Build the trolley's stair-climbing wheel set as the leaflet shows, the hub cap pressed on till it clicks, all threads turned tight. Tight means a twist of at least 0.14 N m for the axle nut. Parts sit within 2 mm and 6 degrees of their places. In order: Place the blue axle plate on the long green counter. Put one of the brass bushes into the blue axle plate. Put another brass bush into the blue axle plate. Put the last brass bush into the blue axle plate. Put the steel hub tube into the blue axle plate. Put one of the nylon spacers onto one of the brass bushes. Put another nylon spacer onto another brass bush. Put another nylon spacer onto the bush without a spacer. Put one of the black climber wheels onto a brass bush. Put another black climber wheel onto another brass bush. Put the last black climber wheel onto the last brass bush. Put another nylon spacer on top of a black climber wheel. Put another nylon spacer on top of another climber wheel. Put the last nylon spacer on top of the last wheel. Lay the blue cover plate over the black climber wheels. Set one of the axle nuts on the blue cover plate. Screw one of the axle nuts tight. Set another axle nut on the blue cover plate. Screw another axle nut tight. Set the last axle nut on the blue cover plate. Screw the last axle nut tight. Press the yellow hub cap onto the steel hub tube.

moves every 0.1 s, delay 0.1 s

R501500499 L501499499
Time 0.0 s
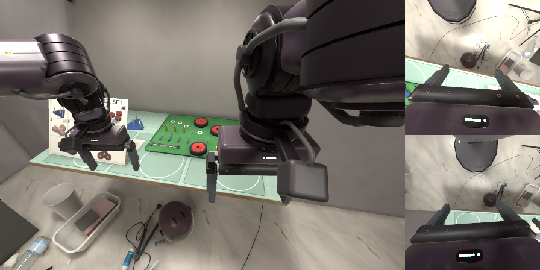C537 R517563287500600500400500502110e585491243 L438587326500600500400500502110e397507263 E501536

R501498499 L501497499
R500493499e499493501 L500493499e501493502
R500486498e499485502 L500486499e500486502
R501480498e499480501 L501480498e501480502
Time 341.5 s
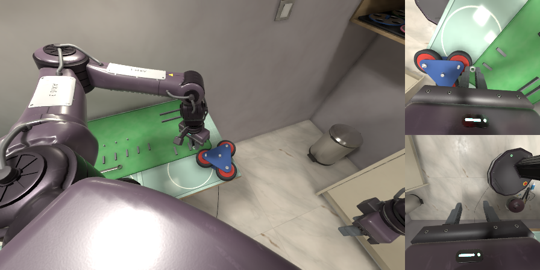C555 R600630261500600500409500458050e622539194 L493645336499600500420499560012e421554330 E530554

L526511496500498499500
L512514497
L502513499
L498512499
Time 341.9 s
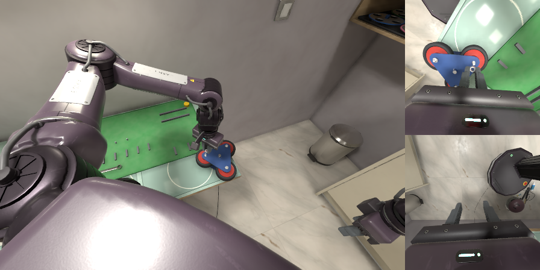C555 R600630261499600500409500458050e621539194 L503650334500600500418500558012e434553335 E530554

L499509500
L499505500
hold
hold
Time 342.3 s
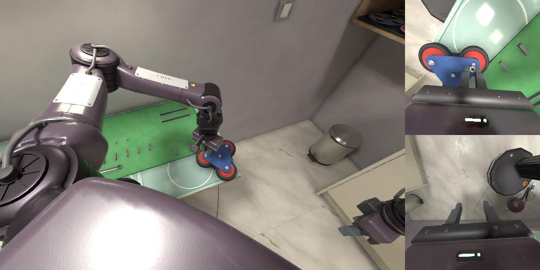C555 R600629261499600500409500458050e622539194 L503654334500600500418500558012e435555335 E530554

L499499499
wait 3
L498500500
hold
hold
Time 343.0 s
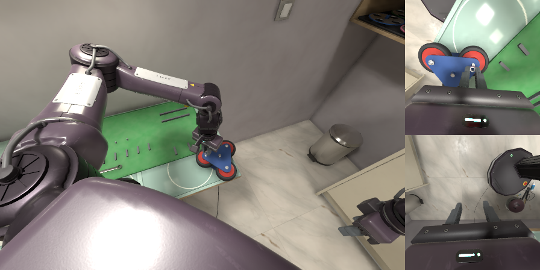C555 R600630261499600500409500458050e622539194 L503654335500600500418500558012e435555335 E530554

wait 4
L499501499
L498503499
L498504499
L499504500
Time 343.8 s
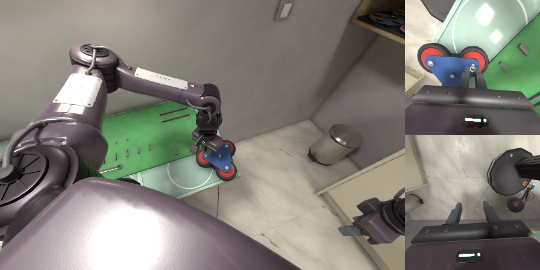C555 R600630261499600500409500458050e622539194 L502655334500600500418500558012e435556335 E530554

L499505499
L499505499
hold
hold
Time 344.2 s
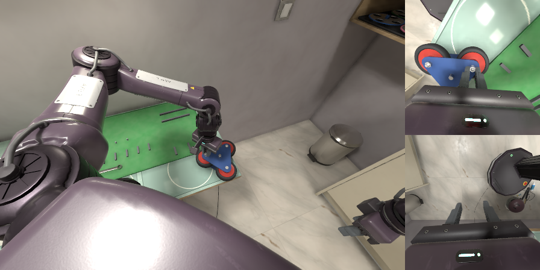C555 R600630261499600500409500458050e622539194 L502657335500600500418500558012e435557335 E530554

hold
L499501499
L499503499500503500500
L500502498500524500500
L501502498500546500500e506493502
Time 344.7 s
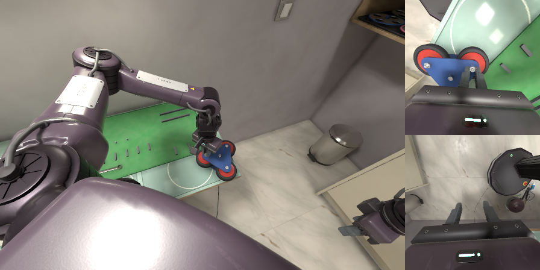C555 R600629261499600500409500458050e622539194 L502658335500600500419500559012e436557335 E530554

L500502497500555500500
L500502497500557500500e509490502
L500502497500557500500
L499502497500557500500
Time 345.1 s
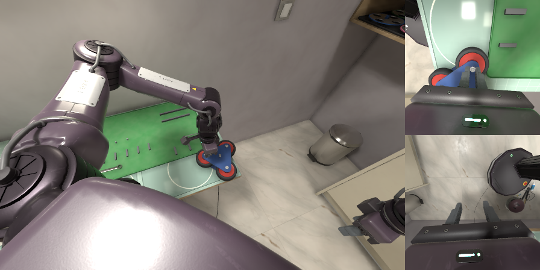C555 R600629262499600500409500458050e622539194 L503657334500600500484500599012e438553336 E530554

L499502497500557500500e508492501
L498502497500557500500
L498502498500557500500
L498502498500558500500e502499501
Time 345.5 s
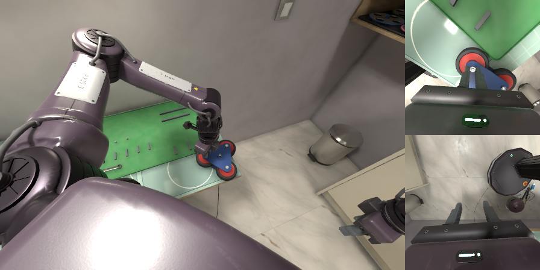C555 R600629262499600500409500458050e622539194 L503657333500600500565500576012e440548336 E530554

Re501499502 L497502499500558500500
L497502499499557500500e500502500
L497502499500556500500
L498502500500557500500e500503500
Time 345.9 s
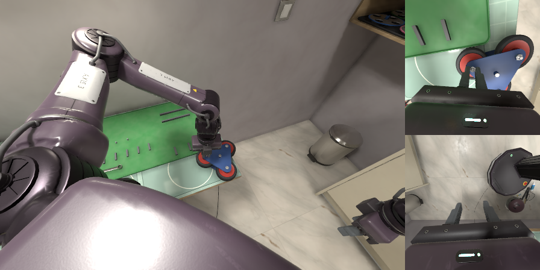C555 R600630262499600500409500458050e622540194 L502658333500600500600500498012e440548336 E530554

L498502500500557500500
L498502501500557500500e499504500
Re500495503 L498502501500557500500
L499502501500556500500e503501501
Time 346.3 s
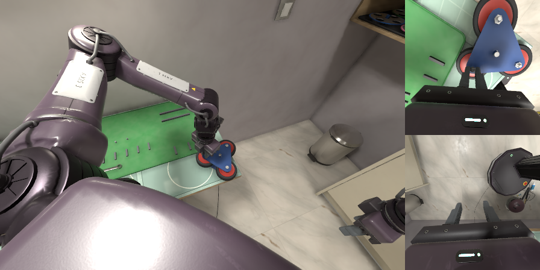C555 R601629262500600500409500458050e622540194 L501657333500600500563500422012e439548336 E530554

Re500498504 L499502501500557500500
L500502501500557500500e503502500
Re500503501 L500502501500557500500e502503500
L501502501500557500500
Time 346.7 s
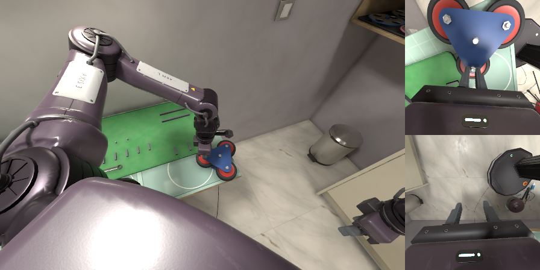C555 R601629262499600500409500458050e622539194 L501657334500600500481500402012e439547335 E530554

L501502501500556500500
L501502500500552500510
L501502500500533500509
hold
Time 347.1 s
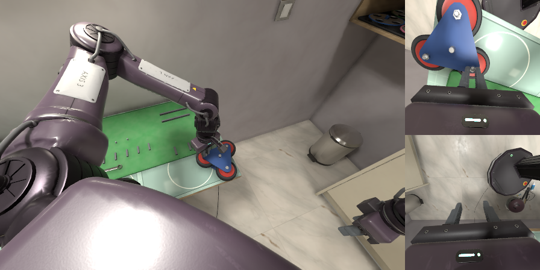C555 R600629262499600500409500458050e622540194 L501658335500600500414500449012e441546336 E530554

hold
L499500499500496500500
L498499498500476500500
L498499497500454500500
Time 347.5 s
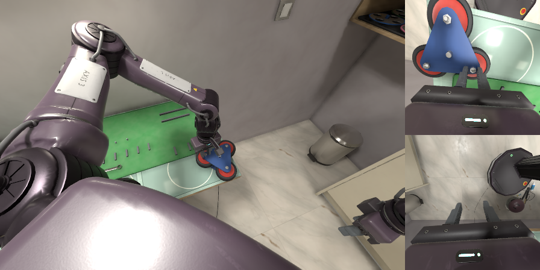C555 R600629261499600500409500458050e622539194 L501658334500600500410500456021e441546335 E530554

L499499498500445500500
Re500499504 L500500498500444500500e496509500
L500500498500443500500
L500499499501443500500
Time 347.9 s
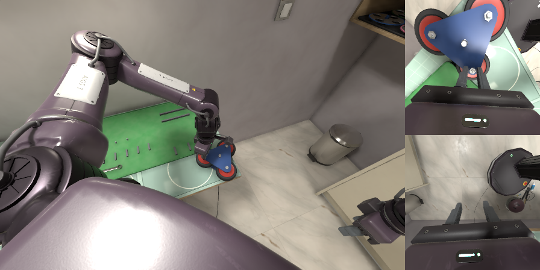C555 R600629261499600500409500458050e622540194 L501658334500600500467500406021e438550335 E530554

L500499499501444500500
L500500499500444500500e498507500
L500500499500444499500
L500499500500444500500
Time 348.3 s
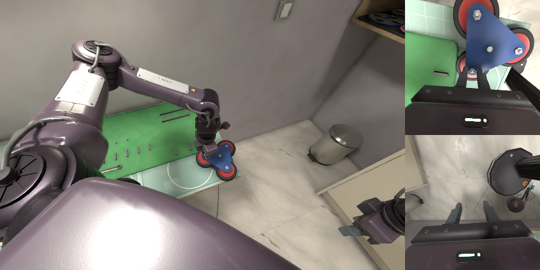C555 R600629261499600500409500458050e622539194 L502658334500600500551500414021e437554335 E530554

L499499500500443500500
L499500499500443500500
L499500498500444500500e500507499
L499500499500444500500
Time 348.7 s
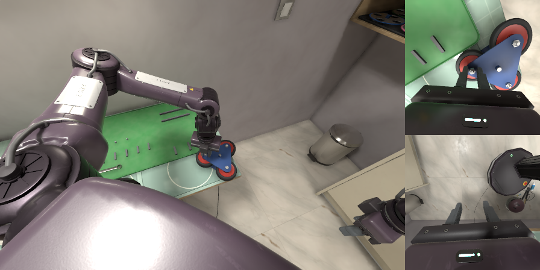C555 R600629261499600500409500458050e622539194 L502658334500600500599500485021e434558334 E530554

L500500500500444500500
L499500499500444500500
L499499500500443500500e500506499
L499499500500443500500
